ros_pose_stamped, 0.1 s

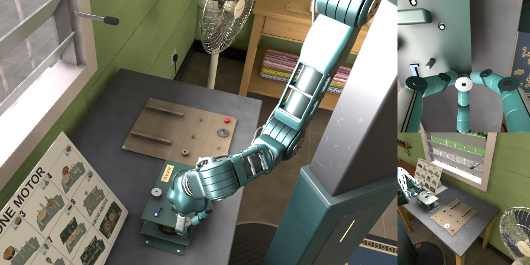R -10 379 97, 0 0 -100, -95 -32 0, 23, tips 0 -20 153, 17 10 153, -17 10 153. Base. Camera -456 617 892, 63 -34 -70, -40 -91 9
pose: {position: {x: -0.0099, y: 0.3788, z: 0.0966}, orientation: {x: -0.811, y: 0.585, z: 0.001, w: 0.001}}
gripper: {position: 0.0229}
thumb: {thumb_x: 0.0000, thumb_y: -0.0198, thumb_z: 0.1527}
index: {index_x: 0.0171, index_y: 0.0099, index_z: 0.1530}
middle: {middle_x: -0.0171, middle_y: 0.0098, middle_z: 0.1527}
base: {forward: 0.0000, left: 0.0000, turn_left: 0.000}

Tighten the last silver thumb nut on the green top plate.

pose: {position: {x: -0.0101, y: 0.3791, z: 0.0970}, orientation: {x: -0.813, y: 0.582, z: 0.001, w: -0.001}}
gripper: {position: 0.0273}
thumb: {thumb_x: 0.0000, thumb_y: -0.0228, thumb_z: 0.1527}
index: {index_x: 0.0191, index_y: 0.0109, index_z: 0.1530}
middle: {middle_x: -0.0195, middle_y: 0.0113, middle_z: 0.1527}
base: {forward: 0.0002, left: -0.0001, turn_left: 0.000}
